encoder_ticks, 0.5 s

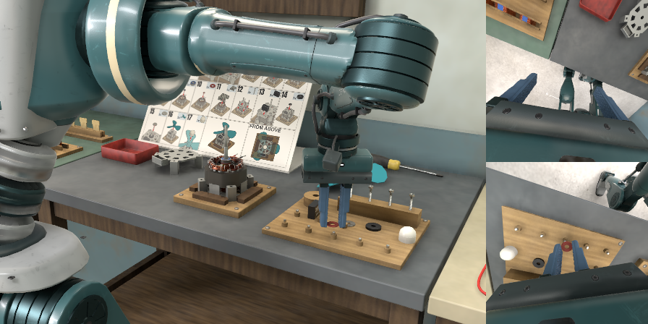R joints 91 104 -114 126 -104 72 5, 258 -438 44, 0 -1 -100, -33 94 0, 20. L joints 106 58 -87 132 -72 97 -105, 320 200 245, 0 0 -100, 0 -100 0, 110. Torso joints 384. Base. Camera -601 -594 435, 89 33 -32, 35 -93 1
3082,3234,756,3480,862,2868,2103,20,3259,2710,1057,3545,1227,3149,850,110,384,0,0,2048

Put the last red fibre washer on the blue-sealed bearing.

3171,3067,844,3560,968,3016,2324,17,3260,2710,1057,3545,1227,3149,850,110,384,0,0,2048
